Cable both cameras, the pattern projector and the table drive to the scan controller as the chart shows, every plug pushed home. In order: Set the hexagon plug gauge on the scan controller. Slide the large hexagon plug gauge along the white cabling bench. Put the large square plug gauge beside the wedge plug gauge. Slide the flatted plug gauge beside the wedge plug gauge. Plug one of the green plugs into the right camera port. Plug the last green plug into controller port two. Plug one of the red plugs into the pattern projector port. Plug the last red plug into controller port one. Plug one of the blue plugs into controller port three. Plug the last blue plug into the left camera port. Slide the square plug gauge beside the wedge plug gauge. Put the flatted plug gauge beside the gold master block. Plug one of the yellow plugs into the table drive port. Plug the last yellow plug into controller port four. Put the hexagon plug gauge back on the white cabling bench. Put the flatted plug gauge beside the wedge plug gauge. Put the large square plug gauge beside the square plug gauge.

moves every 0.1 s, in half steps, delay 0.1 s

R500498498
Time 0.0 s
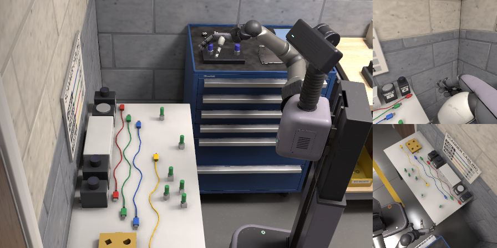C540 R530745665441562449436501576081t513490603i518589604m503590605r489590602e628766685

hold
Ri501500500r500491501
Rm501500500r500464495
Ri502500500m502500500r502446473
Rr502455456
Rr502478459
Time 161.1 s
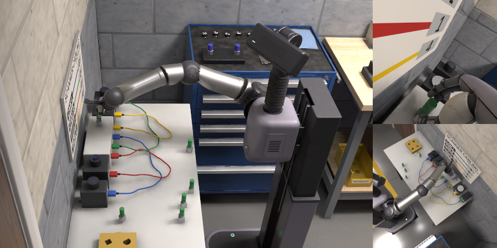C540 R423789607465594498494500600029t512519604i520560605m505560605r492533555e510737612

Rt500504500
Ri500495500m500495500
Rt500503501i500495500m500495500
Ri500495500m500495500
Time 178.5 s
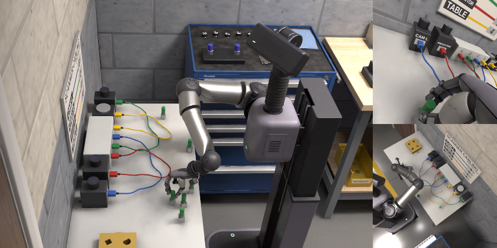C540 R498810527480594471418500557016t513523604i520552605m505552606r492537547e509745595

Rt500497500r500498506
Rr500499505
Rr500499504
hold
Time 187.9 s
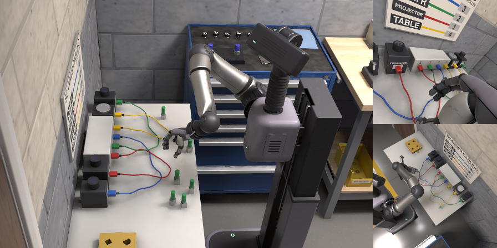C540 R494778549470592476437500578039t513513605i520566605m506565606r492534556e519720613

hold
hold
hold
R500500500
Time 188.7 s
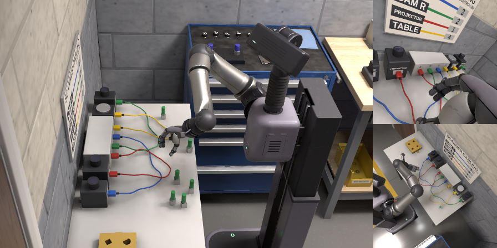C540 R491775548469592476438500579039t513513605i520566605m506565606r492534556e519719612

hold
hold
hold
hold
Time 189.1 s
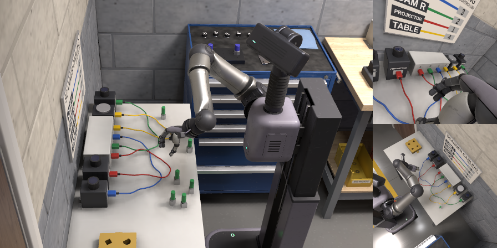C540 R491776548469592476438500579039t513513605i520566605m506565606r492534556e519719612

done
